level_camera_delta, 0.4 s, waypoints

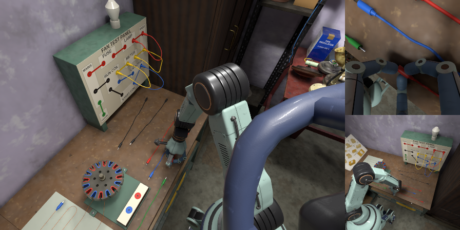R 38 850 406, -16 94 -31, 42 35 83, 12, tips 0 -17 131, 11 5 131, -11 5 131. Base. Camera 852, 4 77 63, 100 -5 0

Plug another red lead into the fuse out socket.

R493456506511503506488t500502499i496499498m503499498 B500500500
